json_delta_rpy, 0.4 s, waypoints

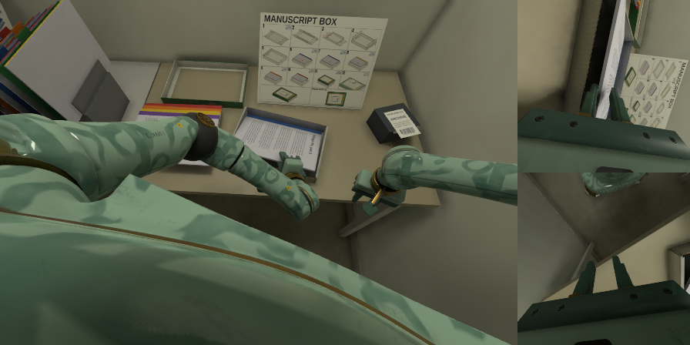R 409 -165 868, 0 -1 -100, 3 100 -1, 32. L 449 103 862, 74 46 -49, 53 6 85, 22. Base. Camera 89 25 1477, 41 18 -89, 41 -91 0

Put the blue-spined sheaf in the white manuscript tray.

{"right": {"position": {"x": 0.4, "y": 0.1, "z": 0.1}}, "left": {"position": {"x": -5.7, "y": -0.2, "z": 5.2}, "rotation": {"roll": 0.1, "pitch": 1.2, "yaw": 0.0}}, "base": {"forward": 0.1, "left": 0.0, "turn_left": 0.0}}
